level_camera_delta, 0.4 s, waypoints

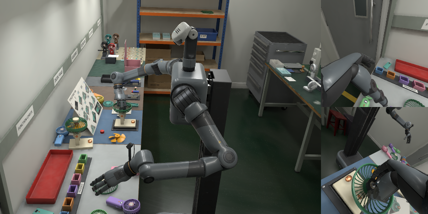R -229 983 1957, 0 100 0, 30 0 -95, 32, tips 17 19 123, 25 68 124, 6 68 124, -14 42 56. L -203 895 1068, -43 76 48, 74 -1 67, 96, tips 17 13 122, 29 -106 123, 6 -107 125, -18 -107 121. Base. Camera 1128, 2 44 90, 100 -4 0

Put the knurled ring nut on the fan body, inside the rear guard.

R498501500499598500485t502517497i499493498m500492497r500500501 L501500501 B500500500
